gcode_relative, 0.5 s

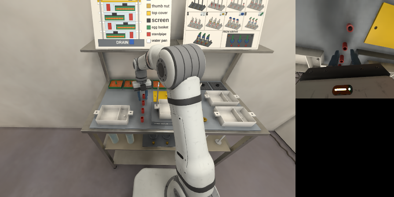R 540 198 76, -18 -5 -98, 30 -95 -1, 36. Base. Head 1 43. Camera 7 153 572, 73 2 -68, 2 -100 0

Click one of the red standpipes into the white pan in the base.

G91 G1 X1.8 Y0.7 Z-14.3
